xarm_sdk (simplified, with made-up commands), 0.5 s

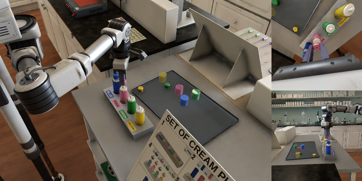R 541 -184 1012, -1 0 -100, -57 -82 0, 24. Base. Camera 226 -892 1654, 34 66 -67, 87 -49 -3
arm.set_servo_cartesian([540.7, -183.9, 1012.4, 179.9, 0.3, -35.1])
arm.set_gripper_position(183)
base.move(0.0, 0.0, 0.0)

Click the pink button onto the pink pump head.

arm.set_servo_cartesian([540.6, -183.8, 993.9, 179.9, 0.3, -35.0])
arm.set_gripper_position(106)
